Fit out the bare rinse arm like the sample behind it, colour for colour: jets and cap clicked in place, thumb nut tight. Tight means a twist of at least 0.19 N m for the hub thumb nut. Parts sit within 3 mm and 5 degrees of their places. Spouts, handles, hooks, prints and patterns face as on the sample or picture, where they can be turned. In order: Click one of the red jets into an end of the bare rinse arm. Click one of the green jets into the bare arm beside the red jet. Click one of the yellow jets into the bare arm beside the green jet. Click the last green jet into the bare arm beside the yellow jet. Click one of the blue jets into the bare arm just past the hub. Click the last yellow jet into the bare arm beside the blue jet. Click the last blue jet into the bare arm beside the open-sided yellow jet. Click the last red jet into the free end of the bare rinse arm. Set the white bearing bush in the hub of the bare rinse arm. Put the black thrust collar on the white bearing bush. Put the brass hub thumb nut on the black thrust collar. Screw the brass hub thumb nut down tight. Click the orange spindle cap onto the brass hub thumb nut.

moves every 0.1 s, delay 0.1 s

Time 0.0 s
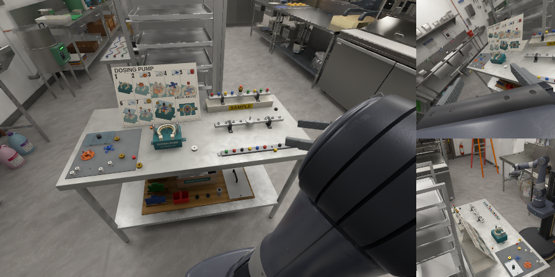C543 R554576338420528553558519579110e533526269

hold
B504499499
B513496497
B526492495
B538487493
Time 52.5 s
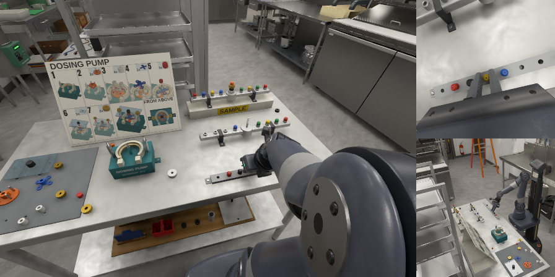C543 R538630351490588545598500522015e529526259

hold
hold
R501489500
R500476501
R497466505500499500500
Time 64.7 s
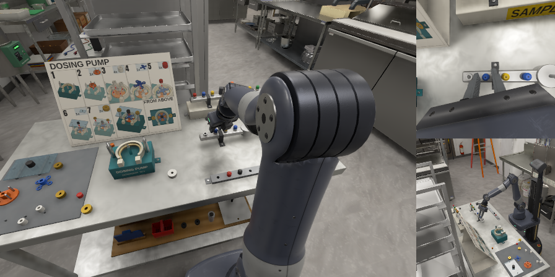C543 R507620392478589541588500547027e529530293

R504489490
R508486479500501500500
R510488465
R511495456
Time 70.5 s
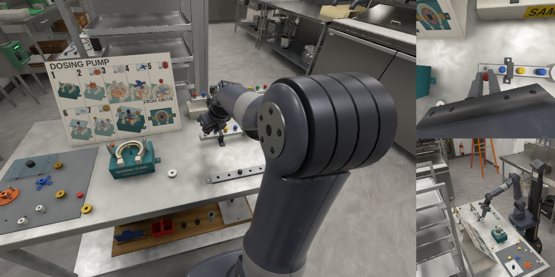C543 R499616386475589538584500555014e528528288

R495505508
R497506504
R499505501
R501506499
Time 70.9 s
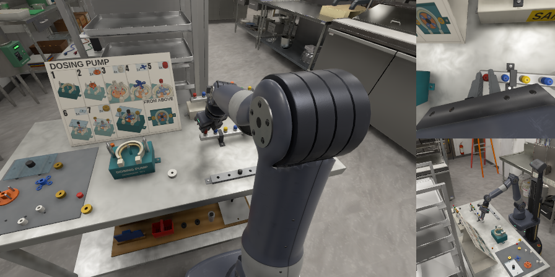C543 R497619389475589538584500555014e527529292

R501507499
R501508499
R501510499
R501512499
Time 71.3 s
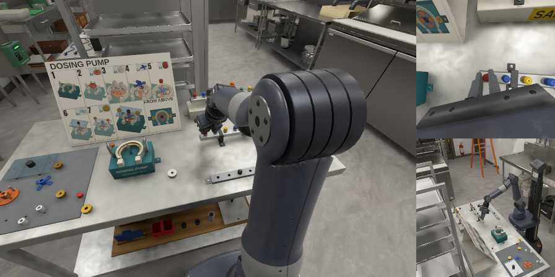C543 R497620390474588539584500555014e526530293

R501513499
R501510499
R501506499
R501503499
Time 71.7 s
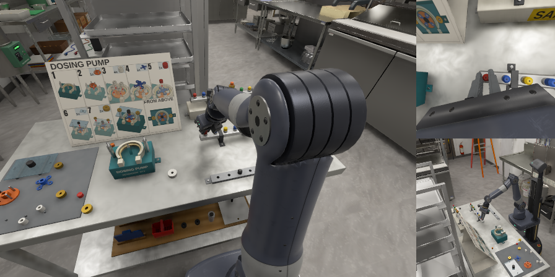C543 R497621390474588540584500555015e526530293

R501500499
R501499499
hold
hold
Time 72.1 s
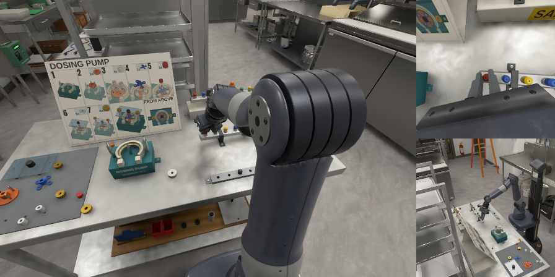C543 R497620389475589539584500555014e526530293

hold
R501498499500500500513
hold
hold
hold
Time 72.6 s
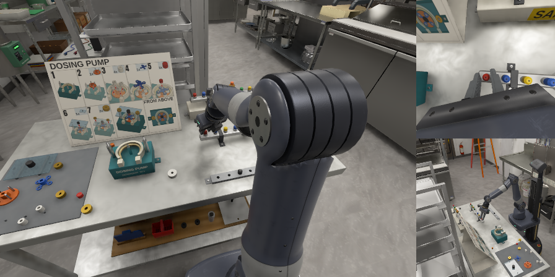C543 R497620389475589539584500555027e526530293

R500499499
R499493493
R497487485500499500500
R488489473500495501500
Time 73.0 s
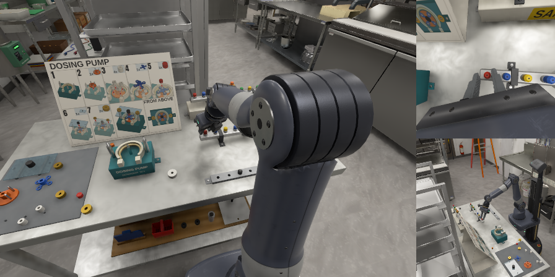C543 R496618387475589539584500555027e527529291

R479495462500492501518
R473502458501490501500
R470508458501488501500
R469511458501488501500
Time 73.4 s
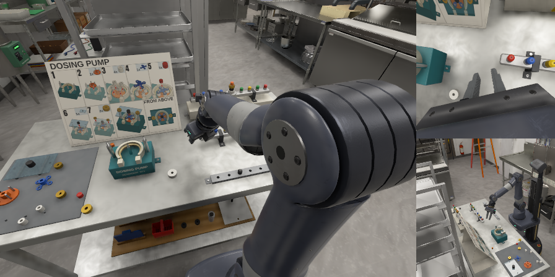C543 R487617371469588536576500565027e528527280

R470511458500488501500
R472511460500487501500
R475510463500488501500
R482507472500491501500
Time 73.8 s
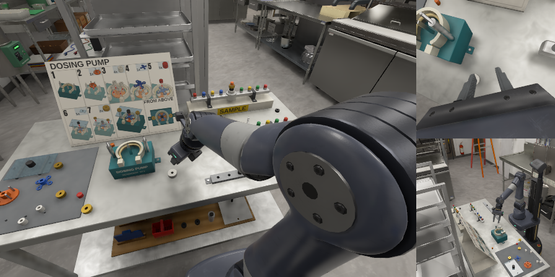C543 R474622353462587531562500578045e529526272

R488504482500494501500
R494502491
R498501496500498500500
hold
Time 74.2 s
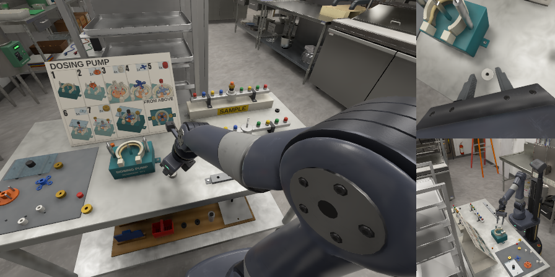C543 R469624346459587528557500582045e530526270

hold
hold
hold
R499505501
R498511503
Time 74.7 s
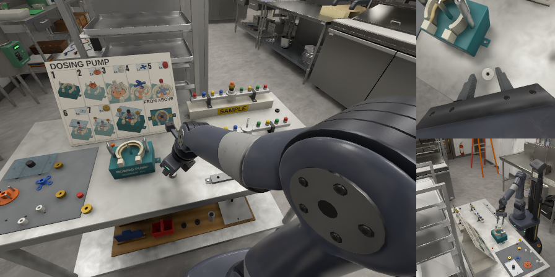C543 R469624346459587528556500583045e530526270

R498515503
R498516503
R499514502
R500511501499501500500
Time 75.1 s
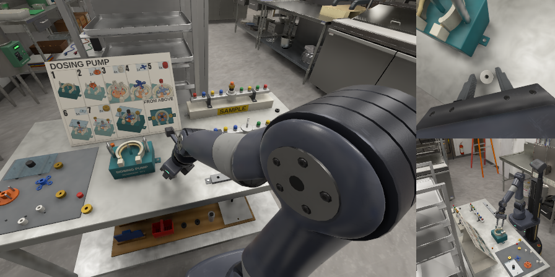C543 R468631347459587527556500583045e527526275

R501505500
R501501500500500500500
R501500500
R501500500500500500460
R501500499500500500460
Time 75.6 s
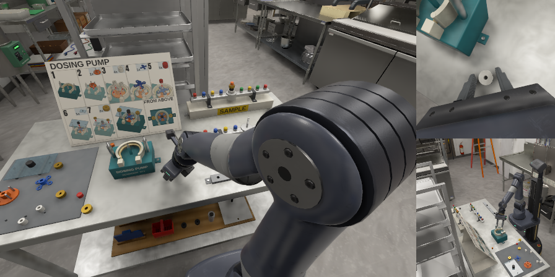C543 R468633348459587527556500583045e526527277

R500499500500500500460
R500499500500500500463
hold
hold
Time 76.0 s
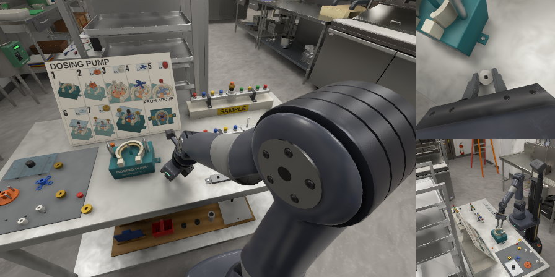C543 R468633347460587527556500583030e526527277

hold
hold
R502490500
R505478502500501500500
R513468506500504500500
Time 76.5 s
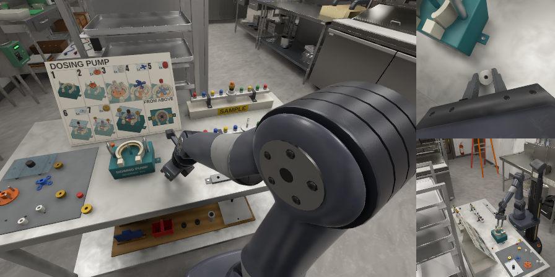C543 R468632347460587527556500583030e526527276

R522464511500507500500
R532469516500510500500
R540477520500512500500
R545484522500514500500
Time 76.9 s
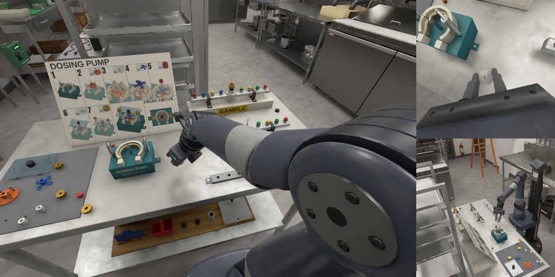C543 R477618352462587531564501577030e532526267

R548489523500515500500
R548492524500515499500
R548492524500515499500
R547493523500515499500
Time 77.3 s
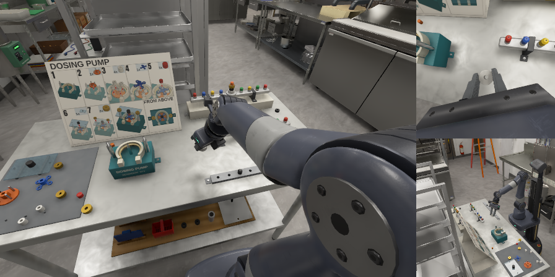C543 R497612362469587538579501561030e532526265

R548493523500515499500
R548493524501514499500
R547493525501513500500
R546494528500513500500
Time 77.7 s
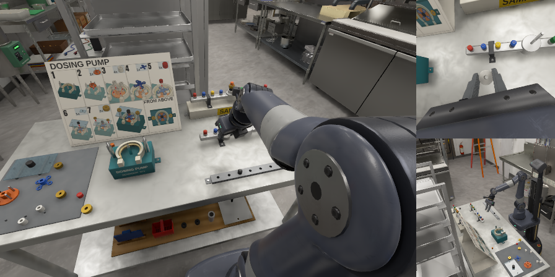C543 R518608372479587544590500543030e531526268

R543496531500512499500
R537499532500509499500
R530501531500507500500
R521501526
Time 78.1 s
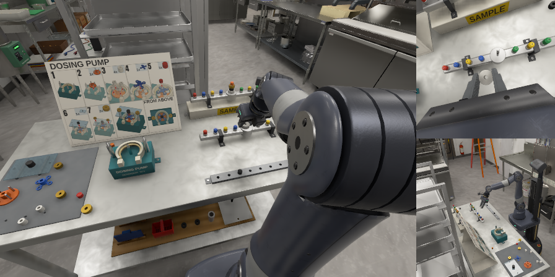C543 R536607385487587547596501527030e533527279

R512501518501502499500
R505501509
R502501503500501500500
hold
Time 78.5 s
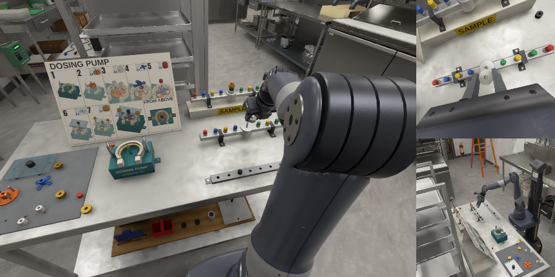C543 R542607394489587548597500523030e535528287

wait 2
R500499500
hold
R499500504
R497500508
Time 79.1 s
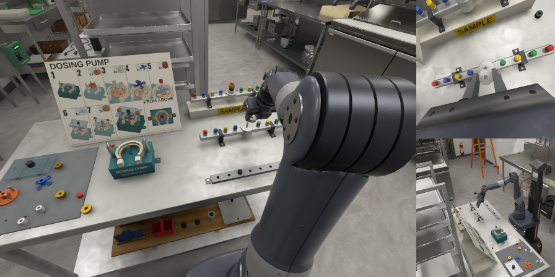C543 R542607394489587547598500522030e535528288

R496500511
R497500512501500500500
R498502510
R498503506
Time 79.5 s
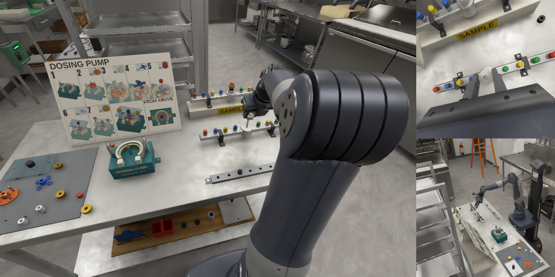C543 R541608399489587548598500522030e535529292

R499505503
R500507501
R500510499
R500514499
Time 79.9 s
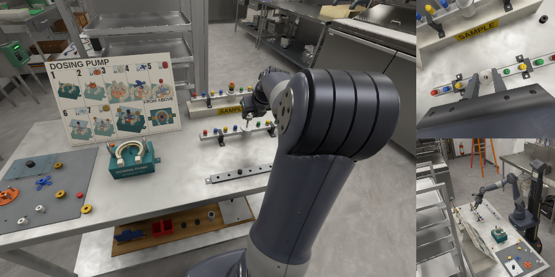C543 R540611401489587548598500522030e535530294

R500515500
R500516500
R500515499
R500513499
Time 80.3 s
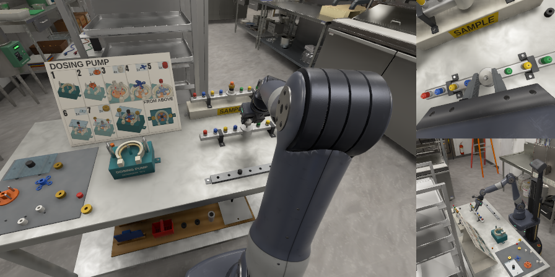C543 R540618400489587548598500522029e536531296

R500510499
R500507500
hold
hold
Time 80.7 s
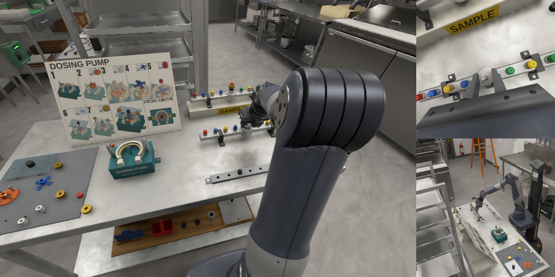C543 R540622401489587548598500522029e536531298

hold
R500499499500500500514
hold
hold
hold
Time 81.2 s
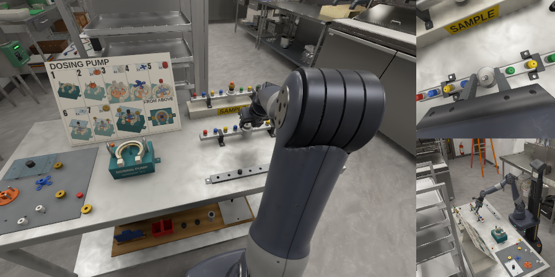C543 R540621400489587548598500522043e536531298

R501494499
R501484499
R502471499
R505460501501501500500
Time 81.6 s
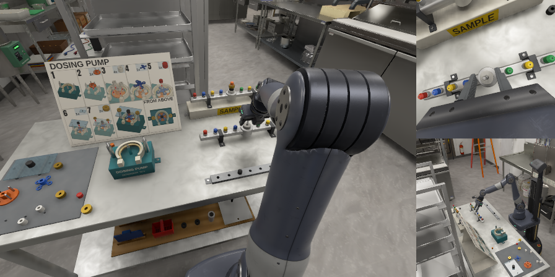C543 R541617400489587548598500522043e536531297

R511461507501502500493
R519472515501503500500
R526488523501505501500
R531505529502505501500
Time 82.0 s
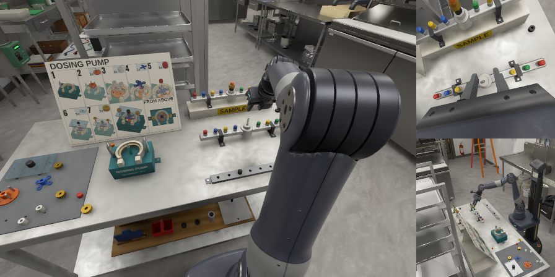C543 R547603405491586550598500518036e536530295

R535516533502505500500
R535521534502506500500
R534522533502506500500
R534522533502505500500
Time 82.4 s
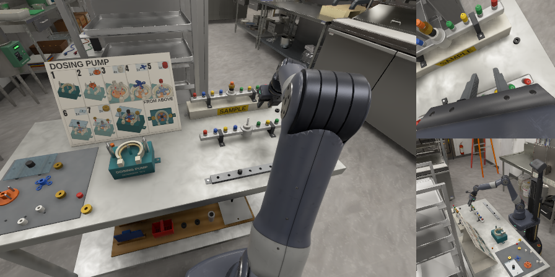C543 R561610420494585552599501510036e542536308

R534521533503504500500
R535520533503504500500
R534518532502504499500
R533516530502504499500
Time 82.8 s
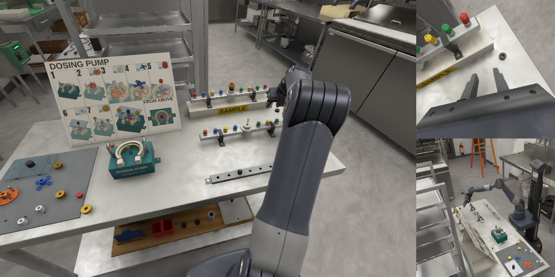C543 R577619434497584555600501504036e550547323

R527511525502503500500
R519507517501502500500
R510503509
R505501504500501500500
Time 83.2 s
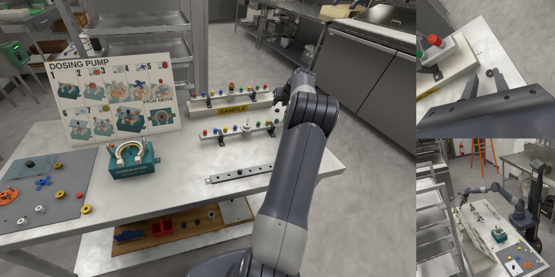C543 R587624444500583556600500500036e557560333

hold
hold
hold
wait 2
R499498499
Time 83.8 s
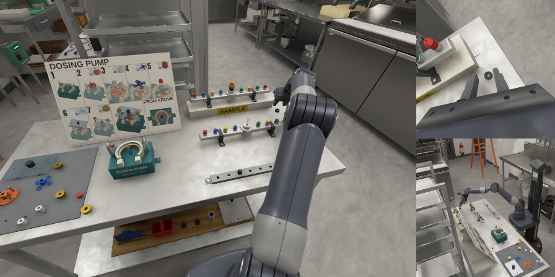C543 R588624445500583556600500499036e558561335

hold
hold
hold
R500504500
R500509501
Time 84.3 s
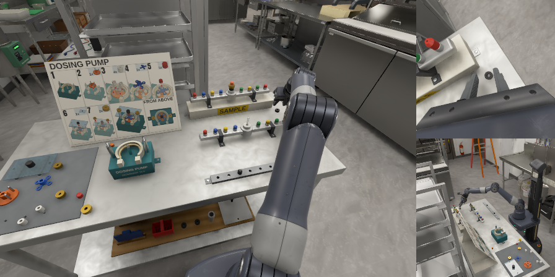C543 R588624445500583556600500499036e557561335

R500514502
R501516502
R501514501
R500510499
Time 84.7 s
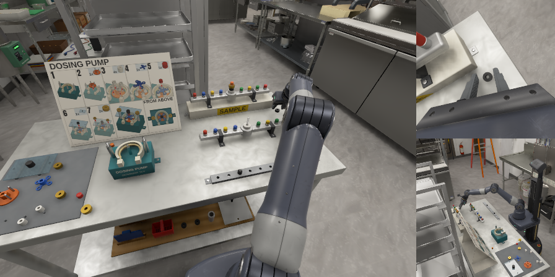C543 R588631446500583556600501499036e558564336

R500504499
R500500499501500499500
hold
R499498499500500500464
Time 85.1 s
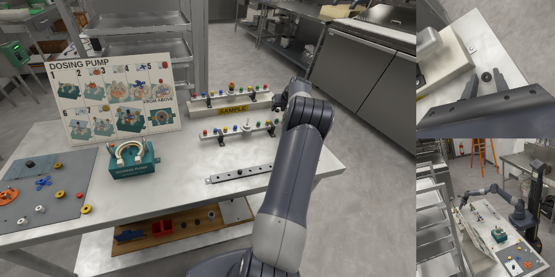C543 R588633446501583556600500499036e558564337

hold
hold
R500499499
hold
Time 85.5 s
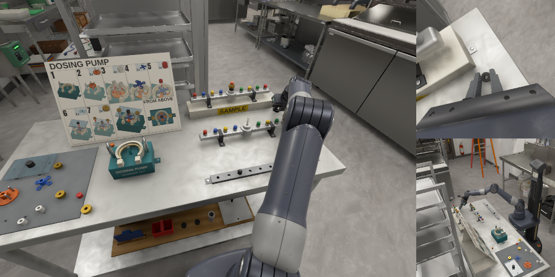C543 R588633446500583556600500499020e558564337

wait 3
R499488498
R497476495
R490465488500499500500
R482461480500498500500
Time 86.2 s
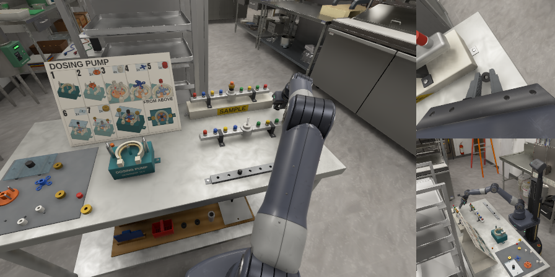C543 R587628446501583556600500499020e557562335

R475466471500497500500
R469474464500496500500
R466481461500496500500
R465486460499496500500
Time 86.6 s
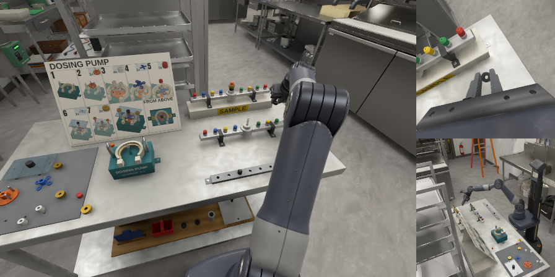C543 R577614434498582557600500503020e551547323

R464488460499495500500
R465489460500495500500
R464490459500494501500
R464492459499494501500
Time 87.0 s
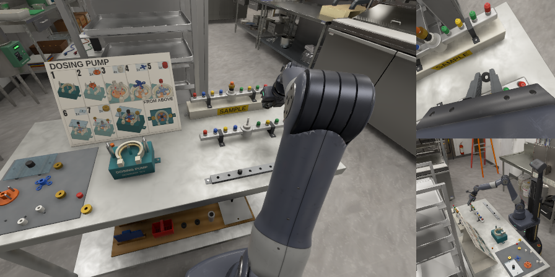C543 R562608417495583556599499510020e542535306

R465496460499494500500
R468499464500494500500
R476500473500495500500
R485501483499497500500
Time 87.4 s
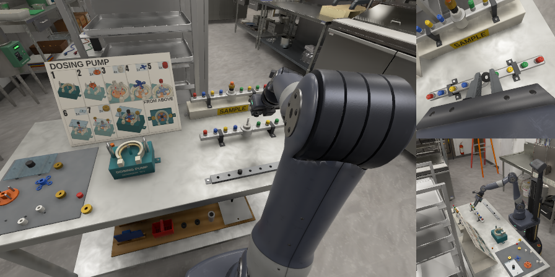C543 R546606399490582556598499519020e536529289

R492501491499498501500
R497500496
hold
R500500499
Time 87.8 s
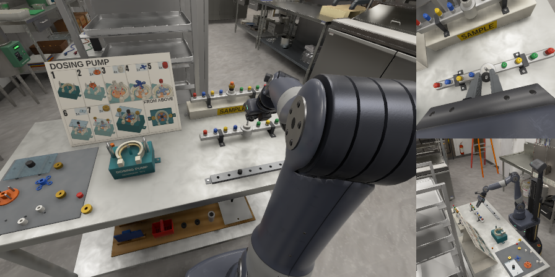C543 R542607394487583555597500522020e535528285

hold
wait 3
R501500501
hold
hold
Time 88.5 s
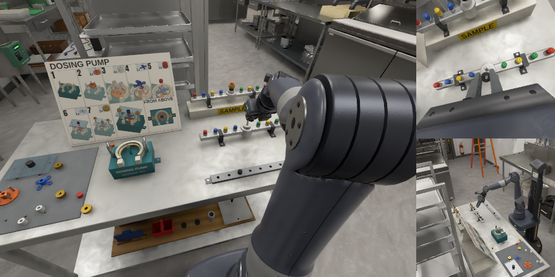C543 R542607394487583554597500522020e535528285

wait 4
R499500506
R497501513
R497503514
R498505510
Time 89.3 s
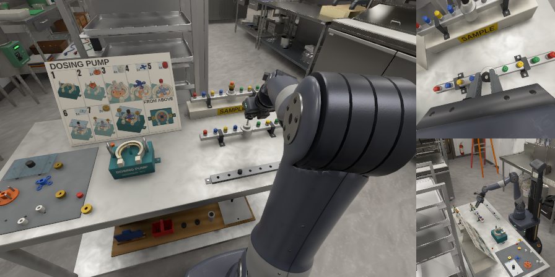C543 R541607398487583554597500522020e535528288

R499506505
R500508502
R500510500
R500513499
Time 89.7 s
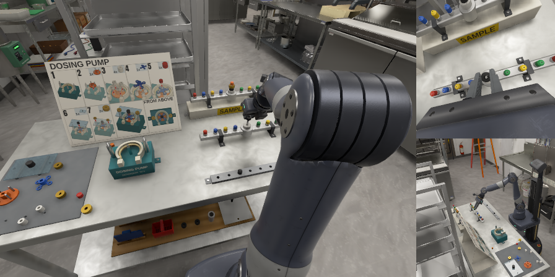C543 R541611400487583554597500522020e535529291

R500515500
R500514500
R500510499
R500507499
